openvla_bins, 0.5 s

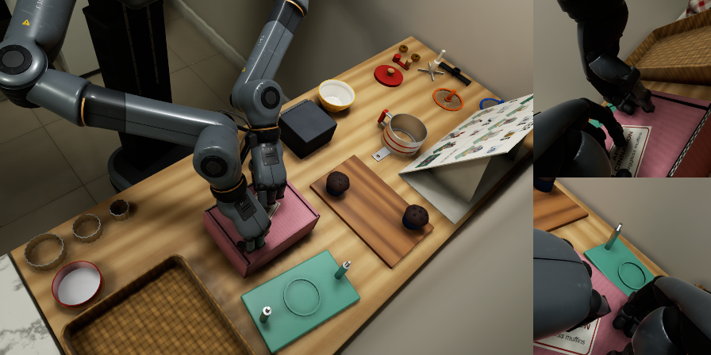R -45 103 804, -23 39 89, 68 72 -14, 26, tips 17 26 124, 25 68 125, 6 68 124, -14 68 121. L -15 46 857, -10 66 75, -30 -74 60, 13, tips 17 -26 107, 26 -67 109, 6 -44 75, -13 -40 67. Base. Camera 819, 13 -55 -82

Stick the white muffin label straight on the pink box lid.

128 128 128 128 128 128 83 128 128 128 128 129 128 128 128 128 128 128 128 158 133 131 151 124 134 47 128 130 128 128 125 127 128 128 128 128 128 128 128 128 128
